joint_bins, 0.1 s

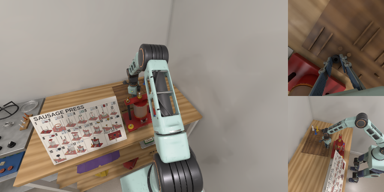R joints 12 53 11 82 -12 46 -53, 609 -46 34, 0 0 -100, 83 -56 0, 30. Torso joints 430. Base. Camera -4 106 709, 67 -25 -70, -36 -93 0

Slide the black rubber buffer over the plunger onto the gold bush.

127 126 127 128 129 130 132 50 128 128 128 128
